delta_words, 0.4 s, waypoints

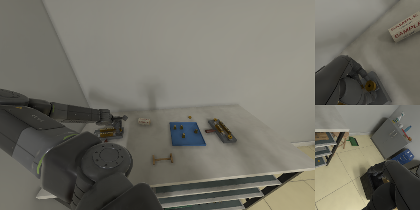R 482 264 -229, 1 100 0, 82 -1 57, 96, tips 15 -12 123, 21 106 124, 4 106 125, -13 107 122, -28 104 102. L -271 529 516, 0 100 0, 4 0 -100, 12, tips 15 -28 125, 15 -66 126, 6 -44 74, -10 -40 66, -22 -39 60. Base. Head 56 32. Camera 576, -1 54 84, 100 2 0

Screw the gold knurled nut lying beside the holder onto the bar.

R right 0 tipaway 0 L cw 11 close 12t501485496i502514496m500500497r500500497l501500497 B500500500
